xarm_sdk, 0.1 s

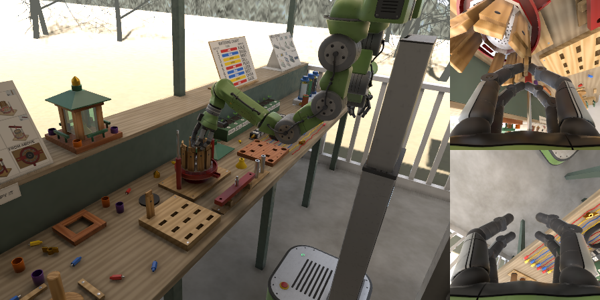R 112 -584 202, 0 0 -100, 72 69 0, 35, tips 18 -26 147, 18 26 147, -18 26 147, -18 -26 147. L 555 305 207, 24 33 -91, -81 59 0, 2, tips 18 10 146, 18 -8 147, -18 -6 146, -18 6 146. Base. Camera -179 1259 785, 48 -76 -44, -83 -55 5
right.set_servo_cartesian([112.2, -583.9, 201.6, 180.0, 0.0, 133.9])
right.set_gripper_position(239)
right.move_thumb(18.4, -25.8, 146.5)
right.move_index(18.4, 25.7, 146.8)
right.move_middle(-18.4, 25.7, 146.8)
right.move_ring(-18.4, -25.8, 146.7)
left.set_servo_cartesian([555.2, 304.7, 207.1, 179.9, 24.2, -126.2])
left.set_gripper_position(14)
left.move_thumb(18.3, 10.4, 146.4)
left.move_index(18.4, -7.6, 146.5)
left.move_middle(-18.4, -5.6, 145.7)
left.move_ring(-18.4, 5.8, 145.6)
base.move(0.0, 0.0, 0.0)

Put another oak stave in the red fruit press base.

right.set_servo_cartesian([112.3, -584.0, 201.5, 180.0, 0.1, 133.9])
right.set_gripper_position(241)
right.move_thumb(18.4, -26.4, 146.5)
right.move_index(18.4, 26.0, 146.9)
right.move_middle(-18.4, 26.0, 146.9)
right.move_ring(-18.4, -26.3, 146.9)
left.set_servo_cartesian([555.3, 304.5, 200.6, 180.0, 24.2, -126.1])
left.set_gripper_position(0)
left.move_thumb(18.3, 5.9, 144.4)
left.move_index(18.4, -1.1, 144.0)
left.move_middle(-18.4, 0.4, 143.2)
left.move_ring(-18.4, 0.3, 143.1)
base.move(0.0, -0.1, 0.0)
